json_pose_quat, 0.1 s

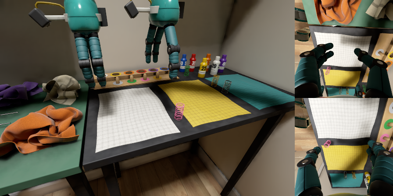R 522 -77 129, 0 0 -100, 98 22 0, 119, tips 0 -69 146, 12 67 147, -12 67 147. L 494 82 115, 0 -1 -100, 98 21 0, 52, tips 0 35 145, 12 -34 147, -12 -34 147. Base. Head -6 31. Camera 192 -9 229, 85 -9 -52, -10 -99 0
{"right": {"position": [0.522, -0.077, 0.129], "rotation": [0.003, -0.624, -0.782, 0.000], "gripper": 0.119, "thumb": [0.000, -0.069, 0.146], "index": [0.012, 0.067, 0.147], "middle": [-0.012, 0.067, 0.147]}, "left": {"position": [0.494, 0.082, 0.115], "rotation": [0.001, 0.628, 0.778, -0.004], "gripper": 0.052, "thumb": [0.000, 0.035, 0.145], "index": [0.012, -0.034, 0.147], "middle": [-0.012, -0.034, 0.147]}, "base": [0.000, 0.000, 0.000], "head": [-0.100, 0.548]}

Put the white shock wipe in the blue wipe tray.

{"right": {"position": [0.521, -0.075, 0.123], "gripper": 0.103, "thumb": [0.000, -0.060, 0.145], "index": [0.012, 0.057, 0.146], "middle": [-0.012, 0.057, 0.146]}, "left": {"position": [0.494, 0.081, 0.110], "thumb": [0.000, 0.034, 0.145], "index": [0.012, -0.034, 0.146], "middle": [-0.012, -0.034, 0.146]}}
